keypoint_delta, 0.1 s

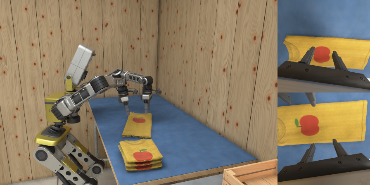R -69 515 1460, 22 98 -2, 8 -4 -100, 59. L 65 514 1505, 2 100 0, -24 1 -97, 59. Base. Camera 611, 0 25 97, 100 -1 0

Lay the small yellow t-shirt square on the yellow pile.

R503505516506498500491502500 L508506484505500498490500501 B500500500
